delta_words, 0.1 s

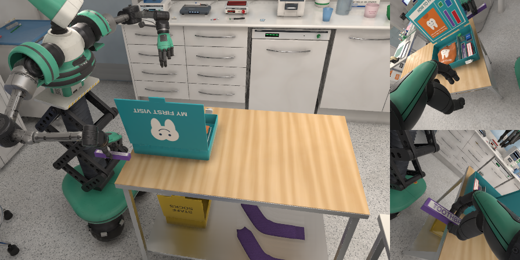R -390 866 981, 3 100 7, 20 -7 98, 18, tips 15 31 124, 24 63 125, 6 64 125, -10 43 56, -22 42 50. L -201 721 1488, -1 100 0, -12 -1 99, 40, tips 15 -19 124, 24 -74 126, 7 -74 125, -10 -40 66, -21 -39 59. Base. Camera 1739, -4 62 79, 100 6 0

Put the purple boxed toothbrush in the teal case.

R left 32 up 9 away 20 tipaway 1 cw 1 close 14t501511497i499495498m500495498r500499500l501500501 L right 0 tipaway 0t500500501i500500500m500500500r500500500l500500499 B500500500
